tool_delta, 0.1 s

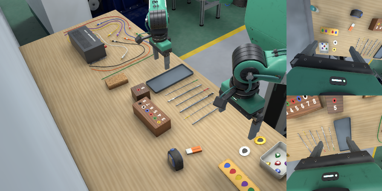R -1 722 941, 0 100 0, -49 0 87, 80. L 199 606 481, 0 100 0, -48 0 88, 110. Camera 907, -8 70 71, 99 11 0

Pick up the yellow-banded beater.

R478460516500500499488 L499500500500500500500
